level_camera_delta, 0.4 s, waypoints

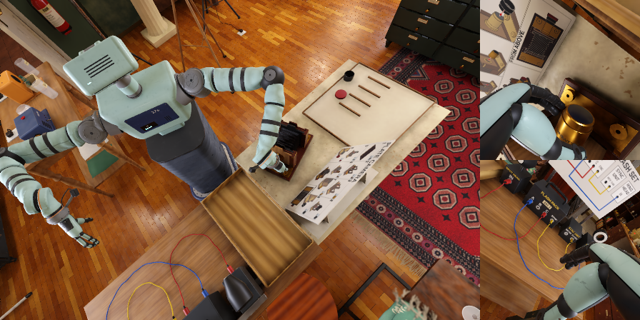R -710 716 85, 0 100 0, 51 0 -86, 81, tips 13 -10 103, 18 89 104, 3 90 105. L -19 923 389, -15 79 59, -75 -48 46, 56, tips 13 -4 104, 20 -74 105, 5 -73 105. Base. Camera 1037, -18 89 41, 98 20 0

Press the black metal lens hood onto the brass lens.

R500500500500500500500t500500500 L475433467464517465500t500500500i500501500m500500500 B500500500
